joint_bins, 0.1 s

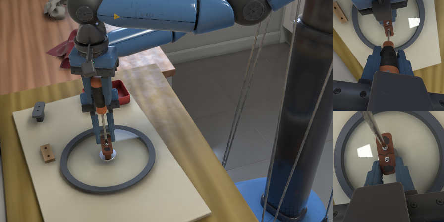R joints 17 7 80 35 -79 -81, 526 -218 64, 30 50 -81, 86 -51 0, 26. L joints -41 49 48 1 -97 -101, 545 -188 223, -1 -1 -100, -62 78 0, 29. Torso joints 843. Base. Camera 972 492 801, -54 -57 -62, -72 69 -1

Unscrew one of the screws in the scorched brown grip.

128 128 128 128 128 128 1 128 127 127 128 130 128 1 128 128 128 128
